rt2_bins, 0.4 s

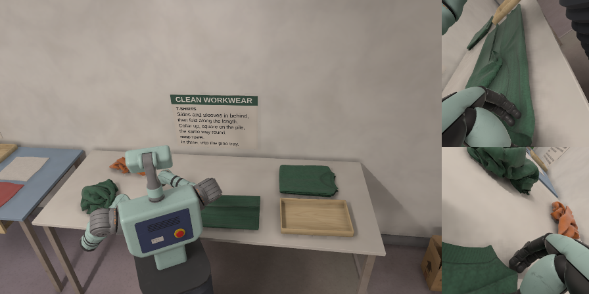R 607 -39 15, 0 0 -100, 82 58 0, 41, tips 12 12 105, 18 65 105, 3 66 105. L 406 65 15, 0 0 -100, 0 100 0, 40, tips 13 -13 104, 18 -66 105, 3 -65 105. Base. Camera -1125 68 1449, 79 -26 -55, -34 -94 -6

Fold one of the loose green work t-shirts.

0 128 128 128 128 128 128 141 129 131 128 128 125 128 128 126 128 128 128 127 128 128 128 139 128 126 128 128 131 129 128 130 128 128 128 128
